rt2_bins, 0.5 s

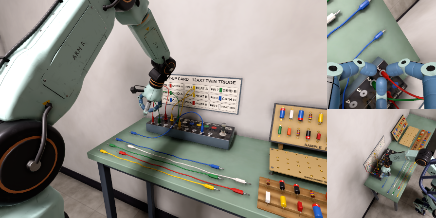R 495 244 125, 0 45 -89, 84 48 24, 17, tips 0 -16 133, 14 8 132, -14 8 133. Base. Camera -66 -344 428, 71 61 -34, 64 -76 -3

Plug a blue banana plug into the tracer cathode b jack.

0 121 146 82 130 132 122 225 128 128 128 128 128 128 128 128 128 128 128 128
